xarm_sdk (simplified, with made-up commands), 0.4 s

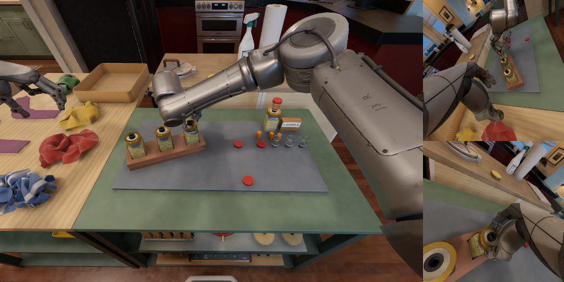R 674 88 148, 0 1 -100, 87 -49 -1, 50, tips 13 16 134, 26 83 136, 6 82 135, -11 47 60. L 545 481 305, 0 0 -100, -54 84 0, 67, tips 12 -9 134, 25 -93 136, 7 -93 135, -11 -43 71. Base. Head 0 46. Camera 136 3 600, 69 0 -72, 0 -100 0
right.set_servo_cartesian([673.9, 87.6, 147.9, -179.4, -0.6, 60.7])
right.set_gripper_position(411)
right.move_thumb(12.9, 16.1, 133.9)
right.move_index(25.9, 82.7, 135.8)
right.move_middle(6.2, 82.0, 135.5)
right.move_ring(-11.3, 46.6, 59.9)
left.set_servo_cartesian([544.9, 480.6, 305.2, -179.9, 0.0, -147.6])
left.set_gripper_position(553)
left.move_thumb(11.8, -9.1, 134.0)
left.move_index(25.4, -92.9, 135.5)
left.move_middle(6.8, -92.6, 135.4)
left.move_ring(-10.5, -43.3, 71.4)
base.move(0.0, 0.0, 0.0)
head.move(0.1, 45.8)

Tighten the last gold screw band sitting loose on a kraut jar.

right.set_servo_cartesian([672.7, 87.3, 147.1, -179.9, -0.1, 24.1])
right.set_gripper_position(287)
right.move_thumb(13.4, 28.0, 132.4)
right.move_index(24.9, 76.6, 134.8)
right.move_middle(6.2, 76.4, 133.9)
right.move_ring(-11.2, 46.5, 60.2)
left.set_servo_cartesian([544.9, 481.0, 304.9, -179.9, 0.0, -147.6])
left.set_gripper_position(555)
left.move_thumb(11.7, -9.4, 134.1)
left.move_index(25.4, -93.6, 135.5)
left.move_middle(6.1, -93.2, 135.4)
left.move_ring(-10.6, -43.9, 71.4)
base.move(0.1, 0.0, 0.0)
